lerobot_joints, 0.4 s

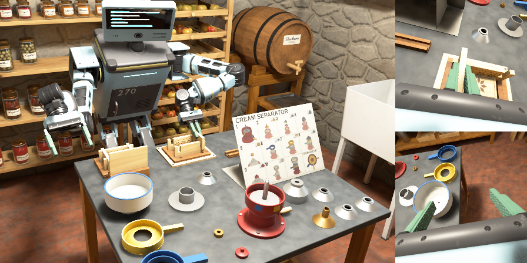R joints 92 15 22 79 16 -99 152, 705 -453 249, 75 12 -65, 15 -99 0, 110. L joints 121 38 -110 133 -158 87 105, 519 139 87, 82 0 -58, 0 -100 0, 11. Torso joints 349. Base. Camera 1888 -671 892, -77 45 -44, 49 87 5
{"right_j1.pos": 92.3, "right_j2.pos": 15.2, "right_j3.pos": 21.6, "right_j4.pos": 79.0, "right_j5.pos": 15.7, "right_j6.pos": -98.5, "right_j7.pos": 151.5, "right_grip.pos": 100, "left_j1.pos": 121.2, "left_j2.pos": 38.5, "left_j3.pos": -109.7, "left_j4.pos": 133.0, "left_j5.pos": -158.0, "left_j6.pos": 86.5, "left_j7.pos": 105.0, "left_grip.pos": 10, "t1.pos": 348.6, "forward.pos": 0.0, "left.pos": 0.0, "turn_left.pos": 0.0}

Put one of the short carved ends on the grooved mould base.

{"right_j1.pos": 92.3, "right_j2.pos": 15.2, "right_j3.pos": 21.6, "right_j4.pos": 79.0, "right_j5.pos": 15.7, "right_j6.pos": -98.6, "right_j7.pos": 151.5, "right_grip.pos": 100, "left_j1.pos": 119.7, "left_j2.pos": 38.2, "left_j3.pos": -110.3, "left_j4.pos": 132.1, "left_j5.pos": -159.8, "left_j6.pos": 86.2, "left_j7.pos": 105.4, "left_grip.pos": 0, "t1.pos": 348.6, "forward.pos": 0.0, "left.pos": -0.1, "turn_left.pos": 0.0}
